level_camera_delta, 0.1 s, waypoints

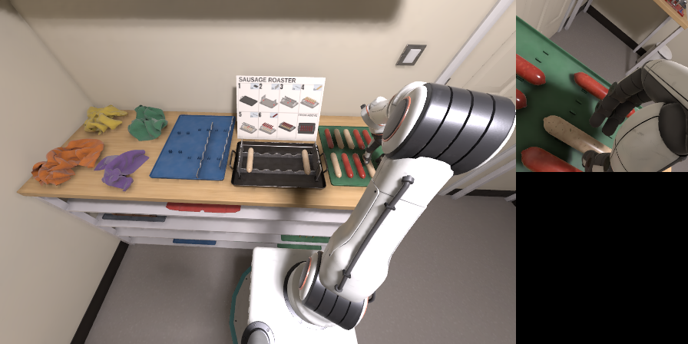R 521 621 528, -3 100 0, 100 3 -4, 33, tips 22 40 176, 34 94 178, 9 94 177, -14 57 94, -30 55 85. Base. Head 3 53. Camera 1535, 0 80 60, 100 0 0

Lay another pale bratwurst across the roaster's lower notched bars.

R501526499500501500491t500508498i499497499m500496499r500500497l500500497 B500500500
